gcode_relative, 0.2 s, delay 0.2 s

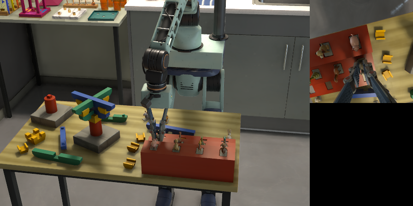R 614 -26 96, 0 -1 -100, 2 -100 1, 12. Base. Camera 1847 224 927, -85 -18 -49, -19 98 -3

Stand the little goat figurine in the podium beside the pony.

G91 G1 X-0.1 Y0.1 Z-3.5 A0.0 B0.0 C0.3 S0.0
